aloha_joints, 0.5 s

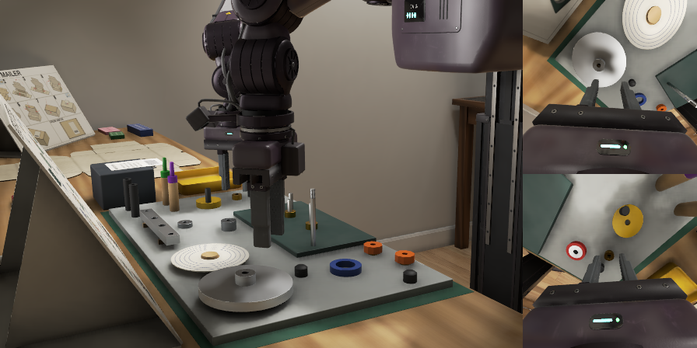R joints 97 50 -121 110 -63 -5 102, 422 -228 43, 0 0 -100, 71 -70 0, 34. L joints 104 32 -125 82 -64 15 96, 553 218 94, 0 0 -100, -70 -71 0, 41. Torso joints 701. Base. Camera 861 902 342, -39 -89 -23, -91 41 -3
[1.812, 0.552, -2.187, 1.432, -1.111, 0.264, 1.672, 0.37, 1.689, 0.869, -2.120, 1.917, -1.105, -0.082, 1.784, 0.31, 0.701, 0.000, 0.000, 0.000]

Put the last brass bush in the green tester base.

[1.812, 0.551, -2.187, 1.432, -1.111, 0.265, 1.672, 0.37, 1.679, 0.863, -2.120, 1.912, -1.099, -0.087, 1.786, 0.31, 0.701, 0.000, 0.000, 0.000]
